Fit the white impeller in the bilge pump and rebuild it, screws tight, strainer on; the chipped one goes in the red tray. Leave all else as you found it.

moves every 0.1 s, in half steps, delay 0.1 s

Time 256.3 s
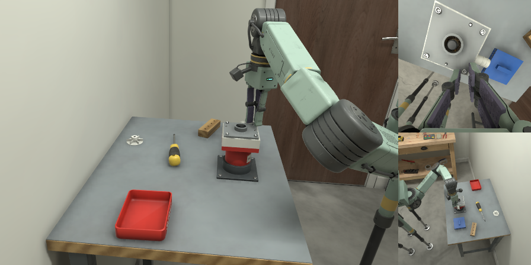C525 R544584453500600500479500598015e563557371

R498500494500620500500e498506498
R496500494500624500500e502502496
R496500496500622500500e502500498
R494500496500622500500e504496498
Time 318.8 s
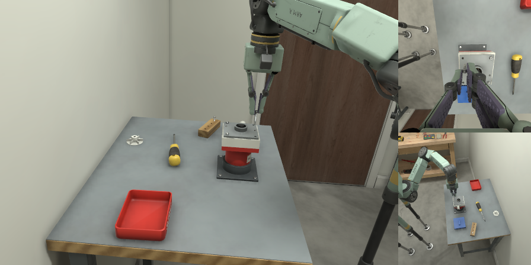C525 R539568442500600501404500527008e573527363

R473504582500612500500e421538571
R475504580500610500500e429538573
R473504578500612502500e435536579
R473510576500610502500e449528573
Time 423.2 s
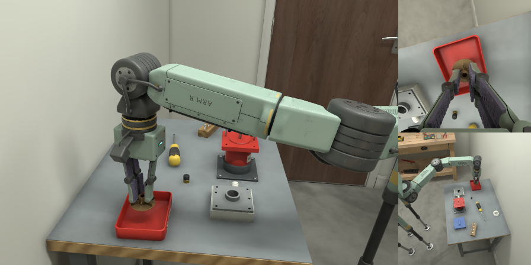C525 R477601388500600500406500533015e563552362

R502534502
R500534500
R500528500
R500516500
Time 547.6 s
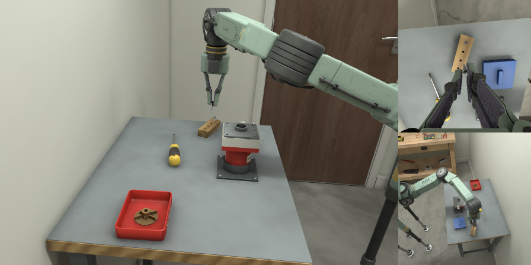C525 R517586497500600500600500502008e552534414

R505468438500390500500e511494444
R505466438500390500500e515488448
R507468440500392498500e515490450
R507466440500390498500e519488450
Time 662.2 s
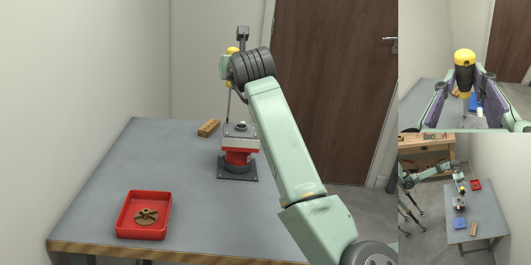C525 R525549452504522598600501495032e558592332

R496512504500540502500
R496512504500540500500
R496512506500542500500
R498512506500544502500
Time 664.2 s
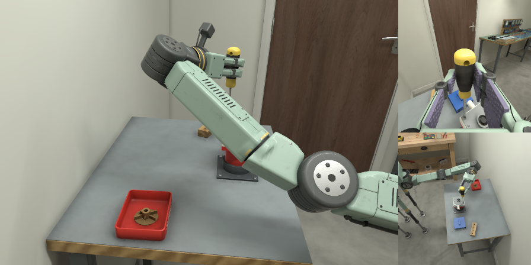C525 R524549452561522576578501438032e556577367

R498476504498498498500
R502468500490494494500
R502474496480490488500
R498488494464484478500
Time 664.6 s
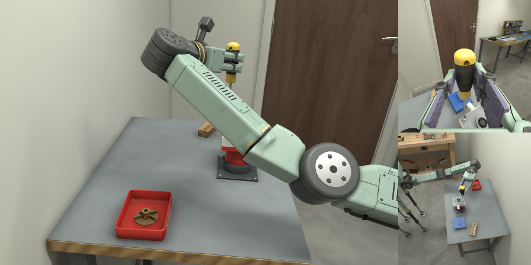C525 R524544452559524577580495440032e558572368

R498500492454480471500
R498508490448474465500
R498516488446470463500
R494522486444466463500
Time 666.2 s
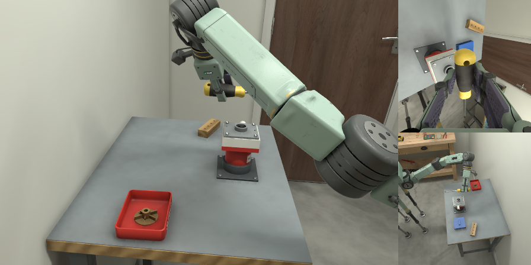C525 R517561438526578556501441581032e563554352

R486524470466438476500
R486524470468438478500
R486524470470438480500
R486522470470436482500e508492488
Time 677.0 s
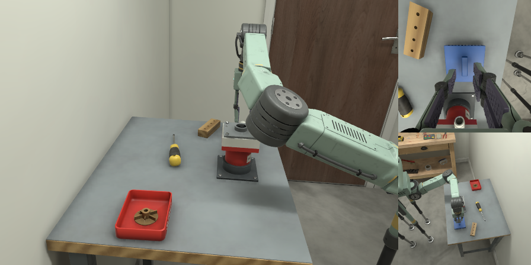C525 R541596484500600500600500492032e542559397

hold
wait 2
R500514498
R500528498
R500540500
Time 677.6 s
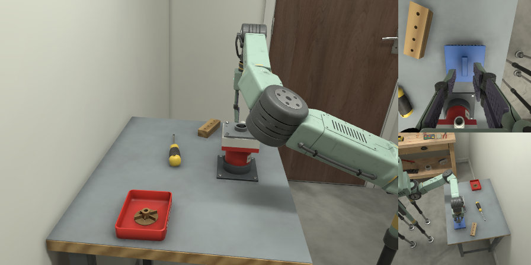C525 R541597484500600500600500492032e542560397

R500542500
R502538500
R500528500
R500514500
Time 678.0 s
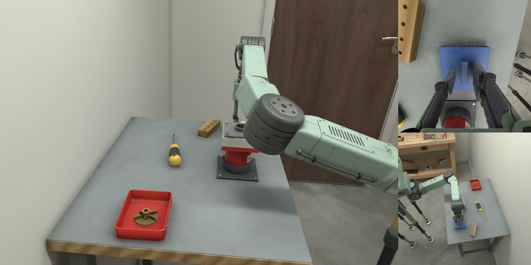C525 R542606484500600500600500492032e540564396

hold
hold
hold
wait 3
R500500500500500500468
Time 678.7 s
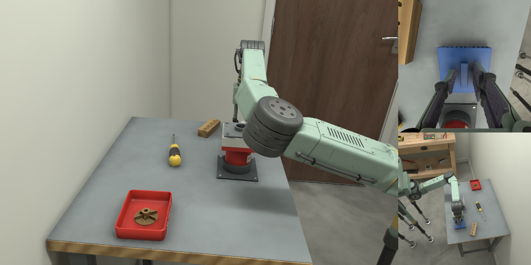C525 R541607484500600500600500492032e540564396

hold
hold
hold
hold
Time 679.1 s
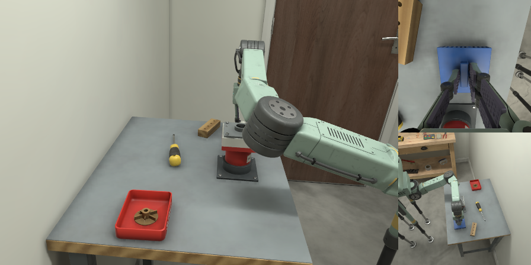C525 R541607484500600500600500492014e540564396

hold
hold
hold
hold
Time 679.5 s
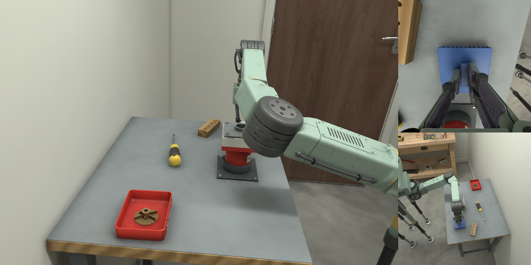C525 R541607484500600500600500492013e540564396

hold
hold
hold
R500478500
R500452500
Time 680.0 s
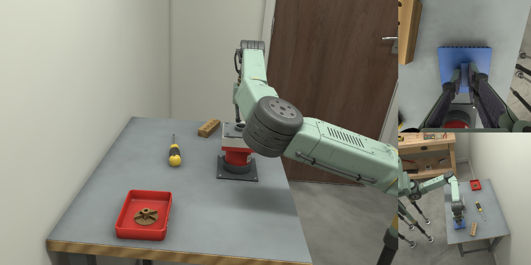C525 R541606484500600500600500492013e540564396

R500422496
R498402492
R498386490
R496384482
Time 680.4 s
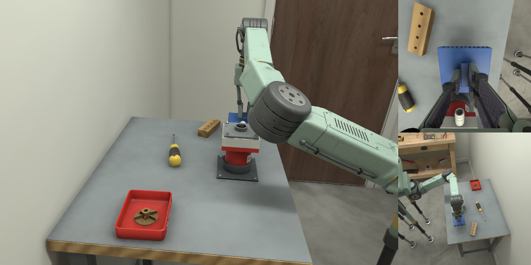C525 R541586482500600500600500492013e544554397

R491400454
R485426424
R479458398
R477482386
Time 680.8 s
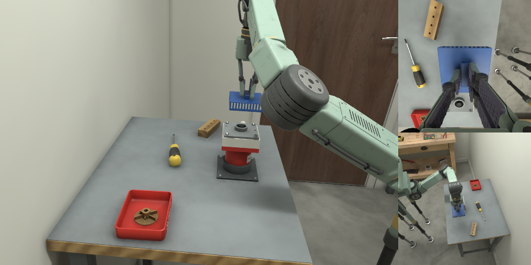C525 R538569468500600501600501492013e548548387

R477494388
R479494398e519504412
R485496422e523496434
R491498450e519494458
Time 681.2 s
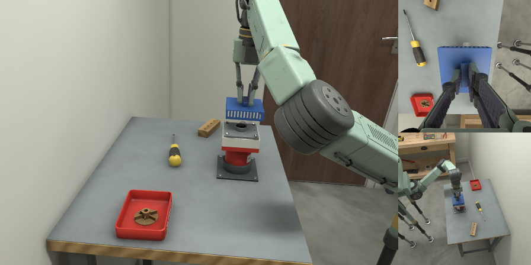C525 R534568448500600501600500492013e550549372

R494500474
hold
hold
hold
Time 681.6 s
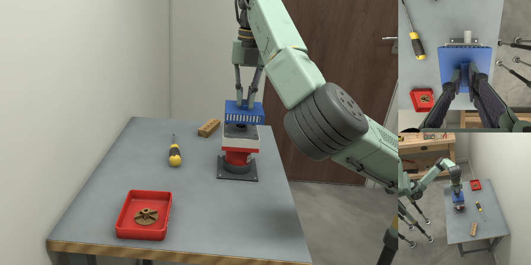C525 R534568443500600500600500492013e552548366

hold
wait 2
R500514500502500502500
R500526500504500504500
R500532498504500504500
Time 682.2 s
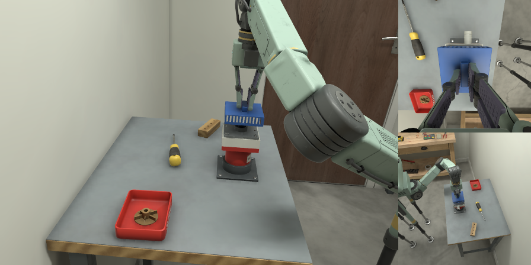C525 R533570443499600501600501492013e552549365

R502530500504500502500
R500530500
R500524500
R498514502
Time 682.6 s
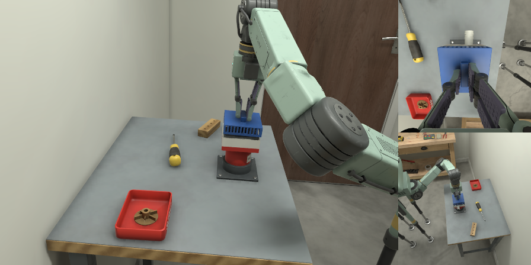C525 R534577443497600503600503492013e551554361

R498504504
R496502504498500496500
R496502504494500494500
R498502502
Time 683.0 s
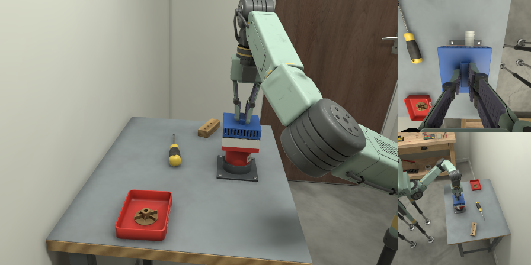C525 R533578444500600501600500492013e551554363

R500504500498500500500
hold
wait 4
R500506500
R500510500
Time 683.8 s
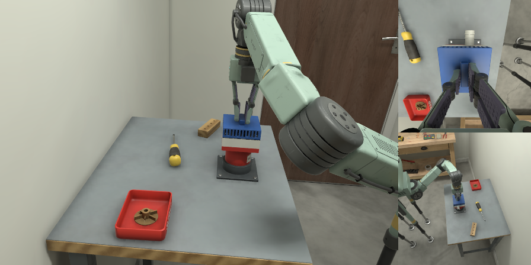C525 R533578444500600500600500492013e550553363

R500514500
R500520500
R500524500
R500528500
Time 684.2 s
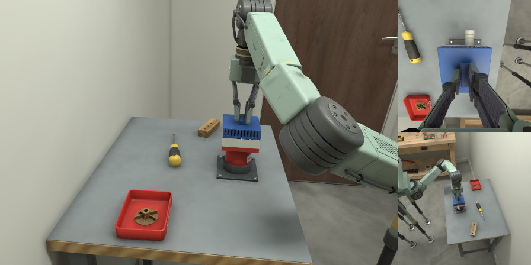C525 R533578444499600500600501492013e550554363

R500532500
R500536500
hold
R500538500
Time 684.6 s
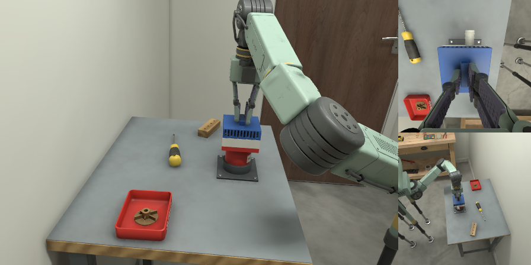C525 R533578444499600500600501492013e550554363

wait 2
R500528500
R500518500
R500508500
R500500500
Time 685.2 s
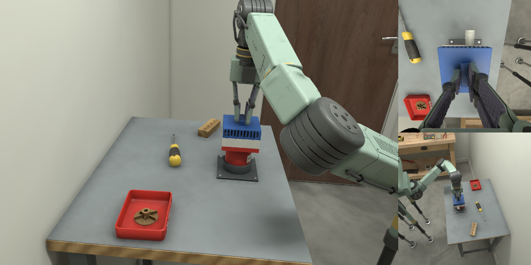C525 R533578444499600500600501492013e551554363

R500498500
hold
hold
R500498500500500498521
hold
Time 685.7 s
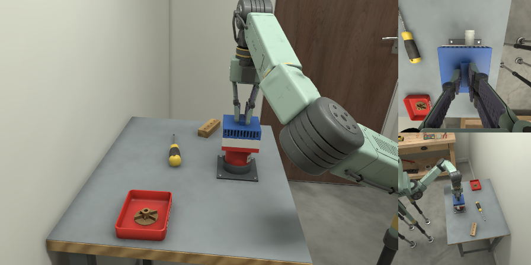C525 R533578444499600500600501492014e551553363

R500498500
hold
hold
hold
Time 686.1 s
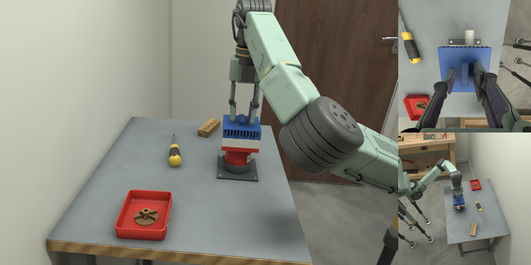C525 R533578444500600500600500492034e551553363

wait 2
R500484500
R504464500500500500526
R518448504
R538444506
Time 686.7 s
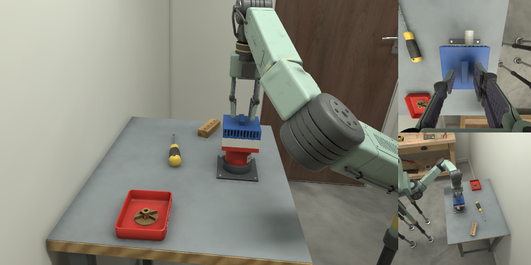C525 R534573444500600500600500492037e552550365

R568460511
R592482513
R604492515
R606494515
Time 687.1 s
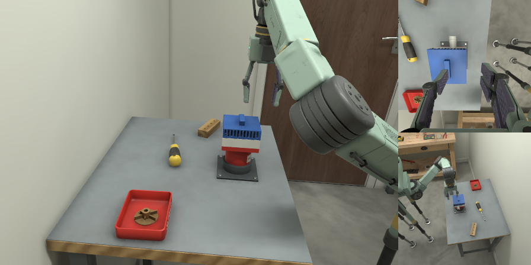C525 R547566446500600500600500492060e554545366

R596494513
R580496513
R562498511
R544498507
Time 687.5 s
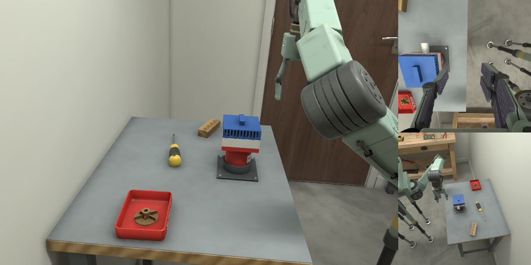C525 R569564449500600500600500492060e558538367

R520500502
hold
hold
R500500500
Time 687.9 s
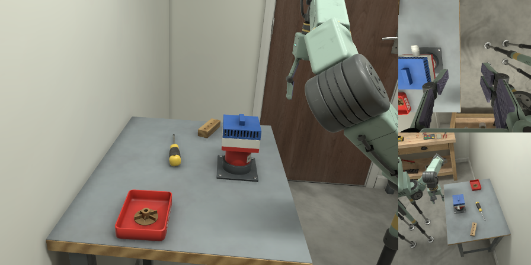C525 R572564450500600500600500492060e559538368

hold
hold
hold
hold
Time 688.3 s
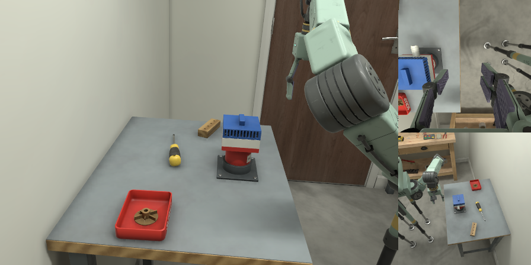C525 R572564450500600500600500492060e559538368

hold
hold
hold
hold
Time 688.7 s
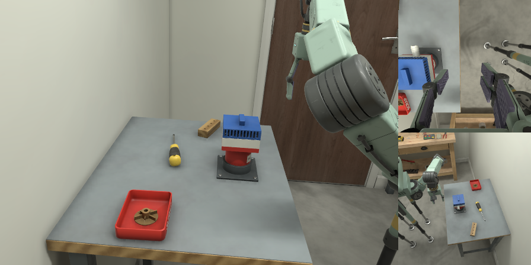C525 R572564450500600500600500492060e559538368

done
